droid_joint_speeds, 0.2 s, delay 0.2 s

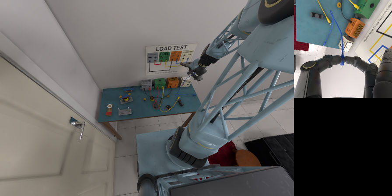R joints 36 8 7 129 11 19 -58, 566 -261 1094, 39 -13 -91, 88 35 33, 4, tips 0 -16 158, 30 122 159, 0 11 160, -30 102 174. Torso joints 520. Camera 11 195 1664, 55 -9 -83, -15 -99 0

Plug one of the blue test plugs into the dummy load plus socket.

[-0.13, -0.22, 0.09, -0.16, -0.12, 0.11, -0.01, 1.00, 0.000, 0.000, 0.000, 0.000, 0.000, 0.000, 0.000, 0.000, 0.000, 0.000, 0.000, 0.000, 0.000]
